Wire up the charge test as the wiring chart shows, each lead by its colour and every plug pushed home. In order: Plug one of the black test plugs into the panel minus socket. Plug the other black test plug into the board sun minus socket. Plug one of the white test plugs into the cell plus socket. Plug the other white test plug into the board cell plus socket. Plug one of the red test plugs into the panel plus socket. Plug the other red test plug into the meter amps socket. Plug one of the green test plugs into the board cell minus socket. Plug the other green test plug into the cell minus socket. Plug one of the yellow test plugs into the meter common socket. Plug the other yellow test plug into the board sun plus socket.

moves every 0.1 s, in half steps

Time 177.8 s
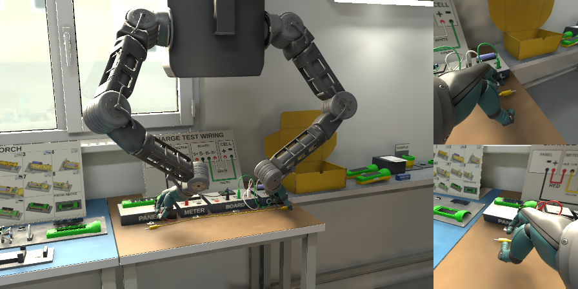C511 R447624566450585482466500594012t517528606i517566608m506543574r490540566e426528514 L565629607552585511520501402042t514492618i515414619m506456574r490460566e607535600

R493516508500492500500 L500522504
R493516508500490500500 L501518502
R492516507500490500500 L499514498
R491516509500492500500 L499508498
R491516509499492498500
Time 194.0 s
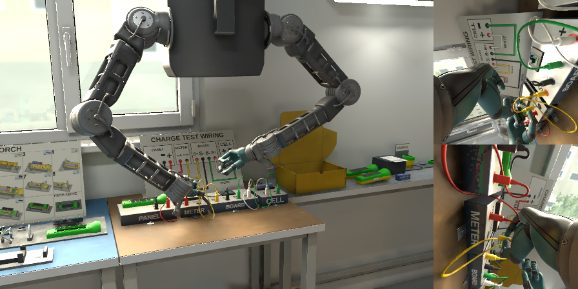C511 R482615608569541560440486578001t516534607i519555608m506546562r490543556e409534530 L502598615418552479526501403013t518473606i518433608m506456574r490460566e618524623

hold
hold
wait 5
R500502500
R500504500496500497500
R500506500492500498500
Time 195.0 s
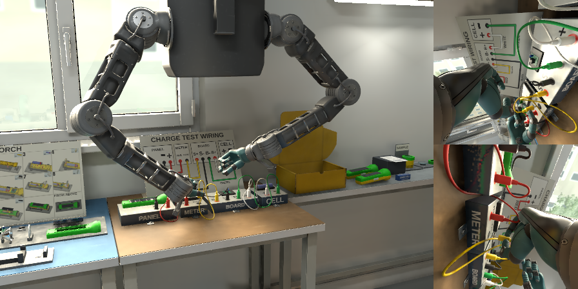C511 R482616608569541560439487579001t517534607i519555609m506546562r490543556e409534530 L502598615418552479526501403013t518473606i518433608m506456574r490460566e618524623

R498506501493500499500
R497506499495500498500
R499506498
R500506500
hold
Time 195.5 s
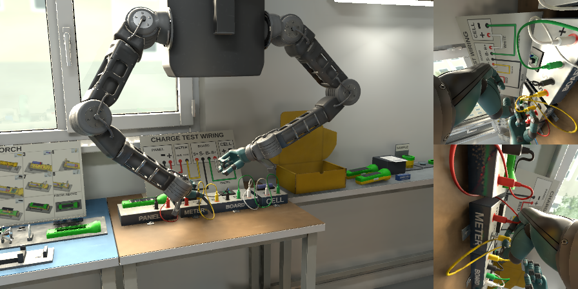C511 R481617608569543558439491579001t517534607i519555609m506546562r490543556e409534530 L502598615418552479526501403013t518473606i518433608m506456574r490460566e618524623

R502504499
R500506500
R500506500
R501506502
R503506501
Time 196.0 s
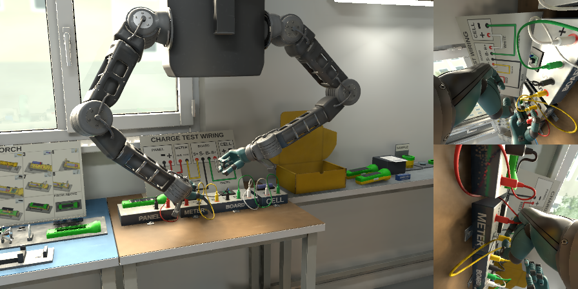C511 R481618608569543558439491579001t517534607i519555609m506546562r490543556e409534531 L502598615418552479526501403013t518473606i518433608m506456574r490460566e618524623

R503508501t502513493i503488493m500500501
R500508500t502515492i503486491
Rt503517491i504484490
Rt504518489i504483488
R502500499t504521487i505480486
